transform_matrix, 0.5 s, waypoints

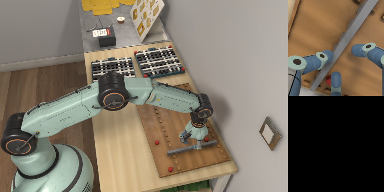R -526 -442 58, 0 -1 -100, 73 -69 0, 38, tips 0 -13 147, 29 18 146, -29 17 146. Base. Camera -702 254 1073, 37 -59 -72, -85 -53 0
matrix: 0.688 0.725 -0.003 -0.526 0.725 -0.689 -0.006 -0.442 -0.007 0.002 -1.000 0.058; gripper: 0.038; thumb: 0.000 -0.013 0.147; index: 0.029 0.018 0.146; middle: -0.029 0.017 0.146
base: 0.000 0.000 0.000

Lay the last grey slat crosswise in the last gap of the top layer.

matrix: 0.682 0.731 -0.005 -0.525 0.731 -0.682 -0.006 -0.443 -0.008 0.001 -1.000 0.036; gripper: 0.039; thumb: 0.000 -0.014 0.147; middle: -0.029 0.018 0.146
